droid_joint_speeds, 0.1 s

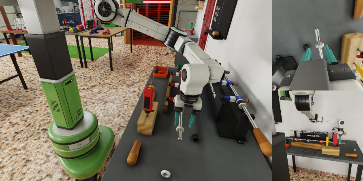R joints -13 70 95 80 -71 -82 20, 762 -271 931, 0 0 -100, -100 0 0, 47. Torso joints 544. Base. Camera 693 -782 1366, -23 83 -50, 96 26 0

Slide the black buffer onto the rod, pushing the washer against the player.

[0.00, 0.05, -0.14, -0.45, -0.08, -0.01, 0.47, 0.50, 0.001, 0.000, 0.000, 0.00]
